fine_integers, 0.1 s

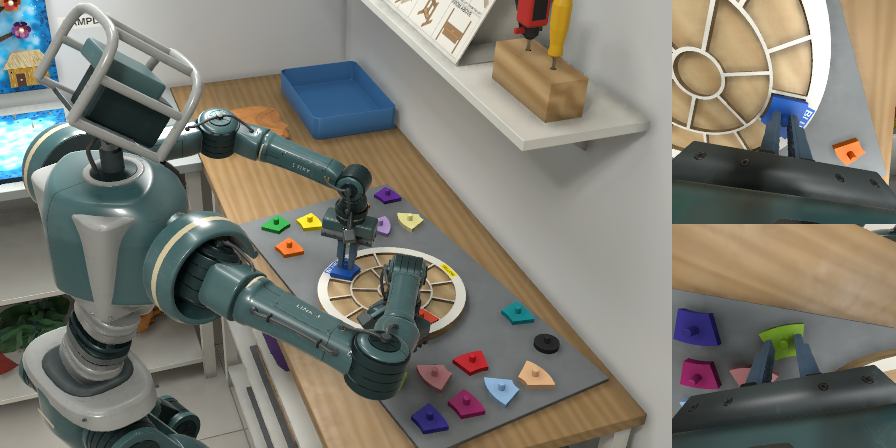R 358 -354 39, -14 -1 -99, -15 99 1, 28. L 509 -65 53, -2 7 -100, -52 85 7, 11. Base. Camera -565 -1196 1179, 57 61 -55, 74 -67 1
35751,-35422,3914,2320,-29894,31,2842,50921,-6524,5324,-8445,30199,1160,1123,0,0,0

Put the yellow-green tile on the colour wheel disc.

35845,-35386,3615,2450,-29884,41,41,51026,-6804,5224,-8440,30195,1147,23,-27,-1,0
